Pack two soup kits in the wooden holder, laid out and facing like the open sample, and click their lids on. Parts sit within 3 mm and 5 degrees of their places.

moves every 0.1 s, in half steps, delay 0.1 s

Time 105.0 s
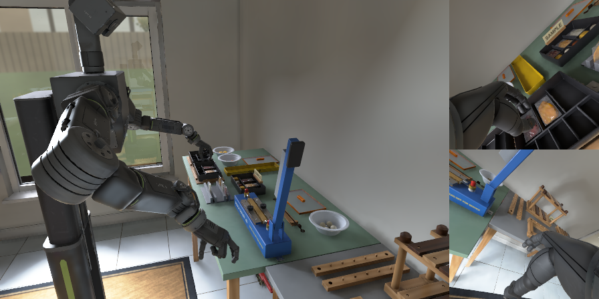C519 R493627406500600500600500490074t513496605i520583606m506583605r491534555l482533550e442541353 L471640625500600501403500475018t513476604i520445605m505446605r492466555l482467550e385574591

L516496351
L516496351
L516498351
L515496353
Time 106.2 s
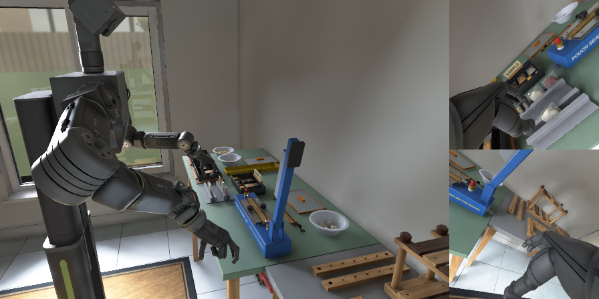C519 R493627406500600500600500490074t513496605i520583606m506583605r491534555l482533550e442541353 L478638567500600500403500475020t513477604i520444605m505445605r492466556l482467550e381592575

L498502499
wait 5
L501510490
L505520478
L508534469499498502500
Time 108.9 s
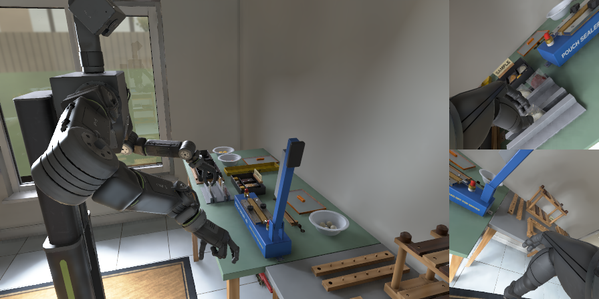C519 R493627406500600500600500490074t513496605i520583606m506583605r491534555l482533550e442541353 L479648561499600500403499474006t513470604i520452605m505452605r492466556l482467550e383597568

Lm500502499r500500497l500500498
Ll500500498
Lr500500498
Ll500499498
Lr499499498
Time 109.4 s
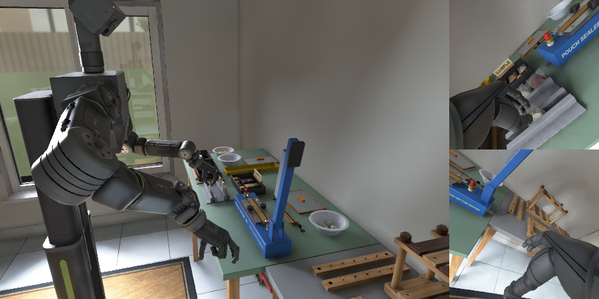C519 R493627406500600500600500490074t513496605i520583606m506583605r491534555l482533550e442541353 L479648561499600500403499474002t513468604i520453604m506454604r492466552l482467547e383597568

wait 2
L497488501
L497470501
L497444501
L499422504
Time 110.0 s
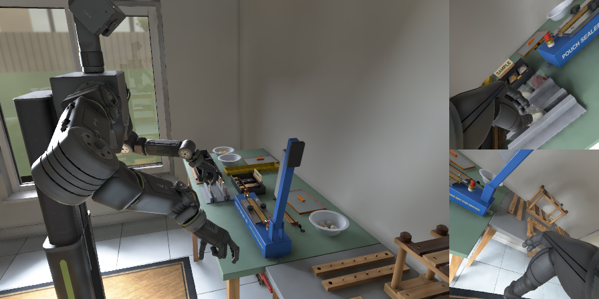C519 R493627406500600500600500490074t513496605i520583606m506583605r491534555l482533550e442541353 L479646561499600500403499474002t513468603i520453604m506454604r491465551l482466546e383596569

L498400512499500502500
L497390528498502506500
L497398560497502509500
L496418587495504515500e522418592
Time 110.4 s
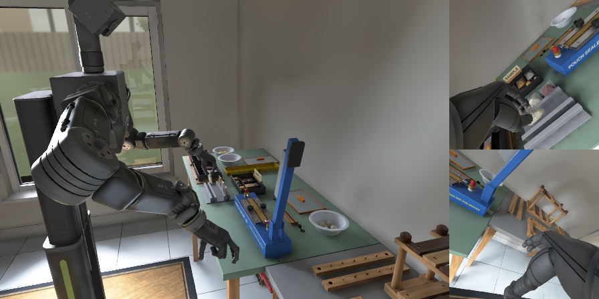C519 R493627406500600500600500490074t513496605i520583606m506583605r491534555l482533550e442541353 L479632563499600500403499474001t513468603i520453604m506454604r491465551l482466546e384593574

L496446613493504521500e525394603
L497468630494504525500e526394593
L496486640494504525500
L496498640494504525500
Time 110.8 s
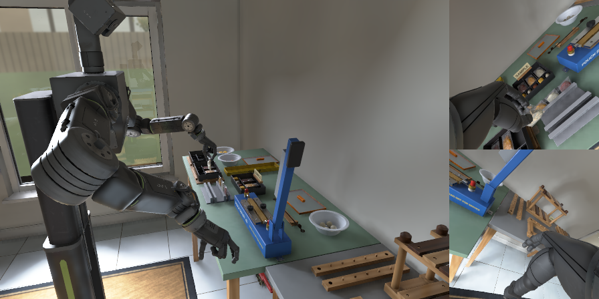C519 R493627406500600500600500490074t513496605i520583606m506583605r491534555l482533550e442541353 L479621579488599497403488477001t513468603i520453604m506454604r491465551l482466546e387579588

L494518631492504523500
L494540618493504521500
L496564589497502516500
L497576560499502510500
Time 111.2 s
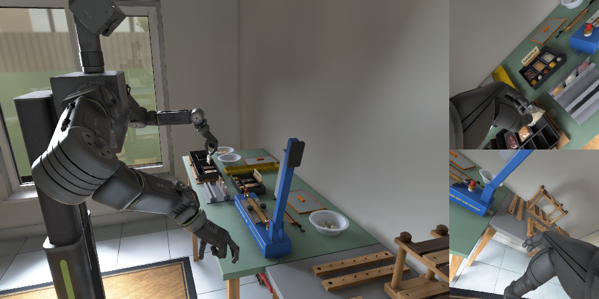C519 R493627406500600500600500490074t513496605i520583606m506583605r491534555l482533550e442541353 L478622600475597493406474480001t513468603i520453604m506454604r491465551l482466546e392573593

L498572531
L498558512
L497538501502500501500
L498520499
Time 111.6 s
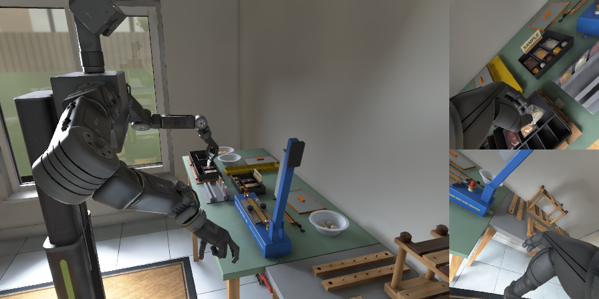C519 R493627406500600500600500490074t513496605i520583606m506583605r491534555l482533550e442541353 L478633608470595492407469481001t513468603i520453604m506454604r491465551l482466546e397576591

hold
hold
hold
hold
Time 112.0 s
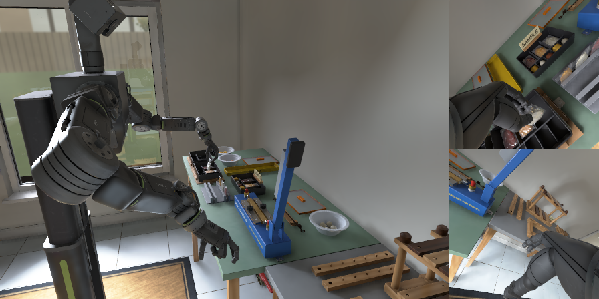C519 R493627406500600500600500490074t513496605i520583606m506583605r491534555l482533550e442541353 L478636608470595493407469481001t513468603i520453604m506454604r491465551l482466546e397577590

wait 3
L495504496502504501500
L492508493502508501500
L491522491504510501500
L491536491504510501500
L492550493504508501500
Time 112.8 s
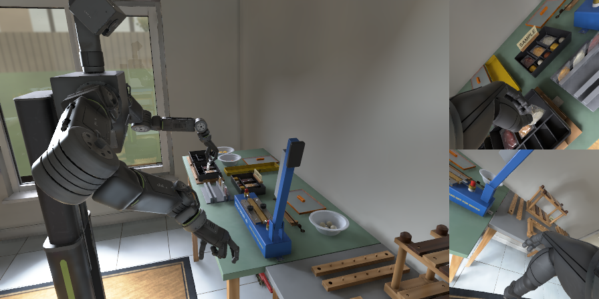C519 R493627406500600500600500490074t513496605i520583606m506583605r491534555l482533550e442541353 L477637607470595495406469483001t513468603i520453604m506454604r491465551l482466546e397577590

L495554496
L496550499
L498538499
L500524500501500496500
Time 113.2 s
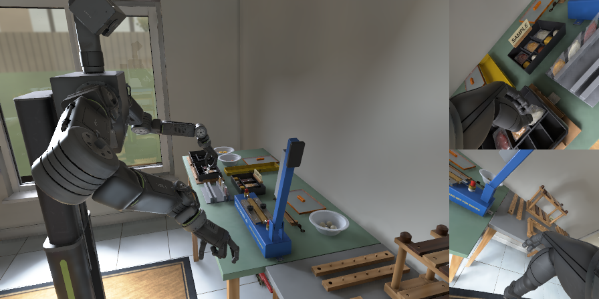C519 R493627406500600500600500490074t513496605i520583606m506583605r491534555l482533550e442541353 L476644606469595497406469486001t513468603i520453604m506454604r491465551l482466546e398579588

L504514501503500492500
hold
hold
hold
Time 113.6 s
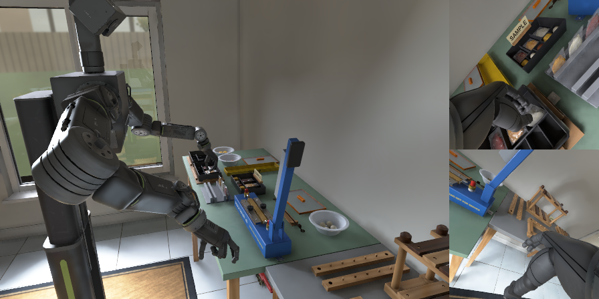C519 R493627406500600500600500490074t513496605i520583606m506583605r491534555l482533550e442541353 L477647607471596498405471486001t513467603i520453604m506454604r491465551l482466546e398581587

hold
hold
L504504501503500491500
L508506503506500481500t500502501i500498501m500498501r500500501l500500501
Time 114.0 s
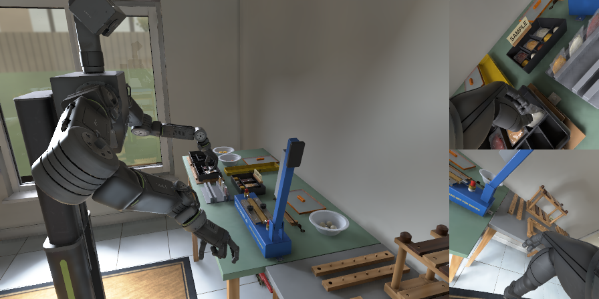C519 R493627406500600500600500490074t513496605i520583606m506583605r491534555l482533550e442541353 L477647607472596498405472486001t513467603i520453604m505454604r491465551l482466546e398581587

L513510506509500473500t500507501i500494501m500493501r500500502l501501502
L513514506508500471500t500510501i500491501m500490501r500499503l500501503
L513514504507500473500i500492500m500491500r500500503
L511514504506500475500l500501502
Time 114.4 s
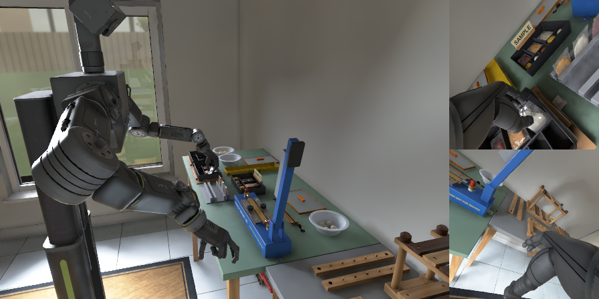C519 R493627406500600500600500490074t513496605i520583606m506583605r491534555l482533550e442541353 L479649607483599502402484485012t513473604i520448605m506448605r491465553l482467548e395582586

L508512503504500482500l501500501
L506508502504500487500
Lr500501501
L502500501
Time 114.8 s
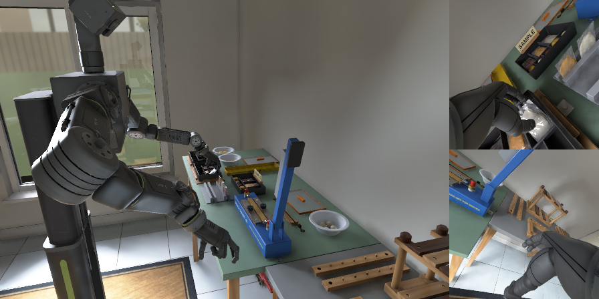C519 R493627406500600500600500490074t513496605i520583606m506583605r491534555l482533550e442541353 L481650608494600504401495485022t513477604i520443605m506443605r491465555l482467550e393584584

hold
L502496501
L502494501
L504488501
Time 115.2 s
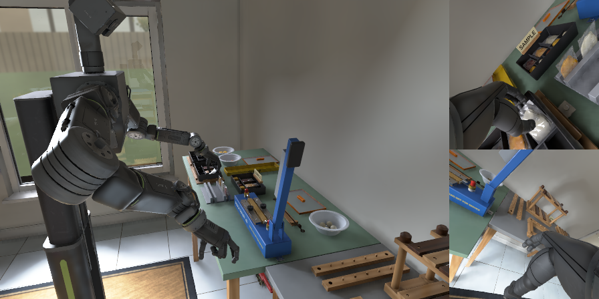C519 R493627406500600500600500490074t513496605i520583606m506583605r491534555l482533550e442541353 L482650608496600505401497485022t513478605i520443605m506443605r491466555l482467550e392584584

L502476501
L497464501498498499500
L484458505495492496500
L472460508494484494500
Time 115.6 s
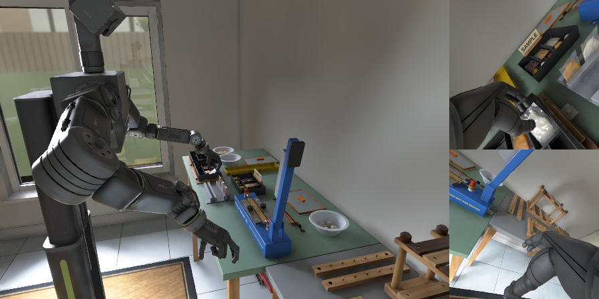C519 R493627406500600500600500490074t513496605i520583606m506583605r491534555l482533550e442541353 L482647608496600505401497485022t513478605i520443605m506443605r491466555l482467550e392583585

L465468510492482491500
L470478509494484494500
hold
L491496501
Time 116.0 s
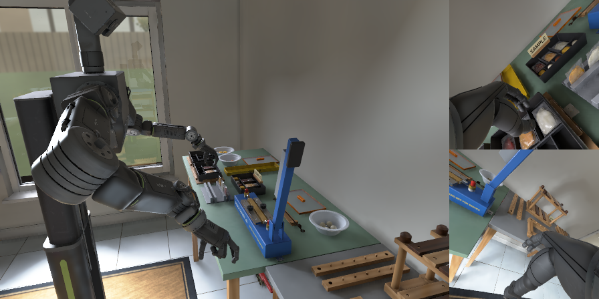C519 R493627406500600500600500490074t513496605i520583606m506583605r491534555l482533550e442541353 L478641609500600501403500476022t513478605i520443605m506443605r491466555l482467550e385580587

hold
hold
hold
L496502501501500498500
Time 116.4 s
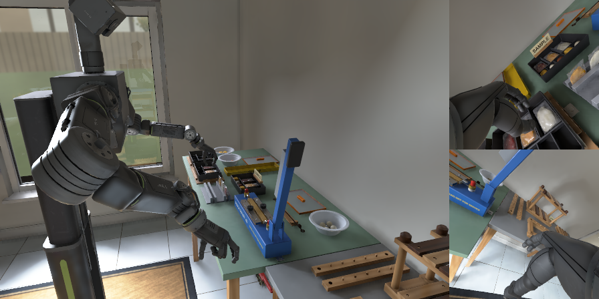C519 R493627406500600500600500490074t513496605i520583606m506583605r491534555l482533550e442541353 L477640610500600500403500475022t513478605i520443605m506443605r491466555l482467550e384580587

hold
hold
hold
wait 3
L503512497
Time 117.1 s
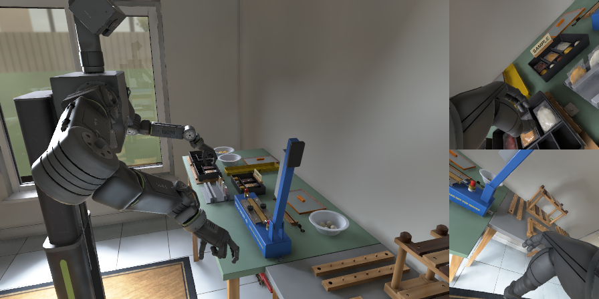C519 R493627406500600500600500490074t513496605i520583606m506583605r491534555l482533550e442541353 L477640610500600501403501475022t513478605i520443605m506443605r491466555l482467550e384579587

L506526496499498497500
L513544492
L516558489499496496500
L514564490
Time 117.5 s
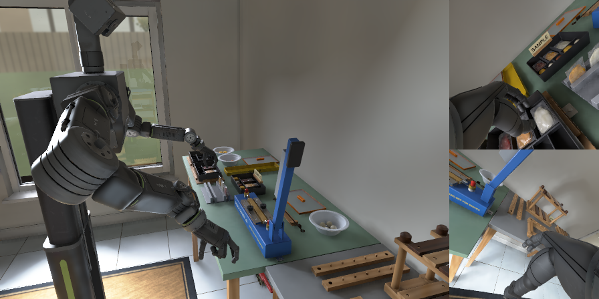C519 R493627406500600500600500490074t513496605i520583606m506583605r491534555l482533550e442541353 L478645609501600500403501474022t513478605i520443605m506443605r491466555l482467550e385581586

L509566492
L505554497
L501540498
L500524500
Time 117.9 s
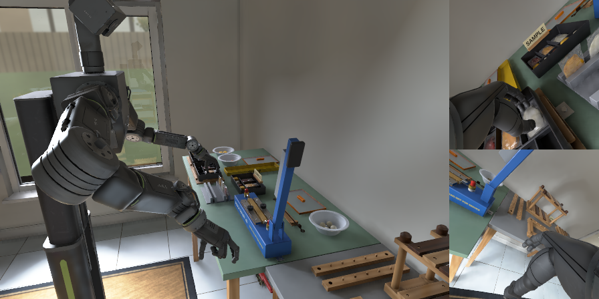C519 R493627406500600500600500490074t513496605i520583606m506583605r491534555l482533550e442541353 L480654608502600500404502473022t513478605i520443605m506443605r491466555l482467550e389586582

L500512500501500498500
L499506502501502498500
L501504503501504498500
L503502505500506500500m500500501
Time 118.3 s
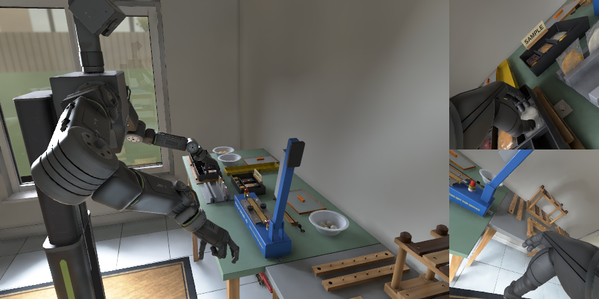C519 R493627406500600500600500490074t513496605i520583606m506583605r491534555l482533550e442541353 L480656608503600500404503473022t513478605i520443605m505444605r491466555l482467550e391587581

L504502506500506500500
hold
L501502503m500498501
L501494503m499497501
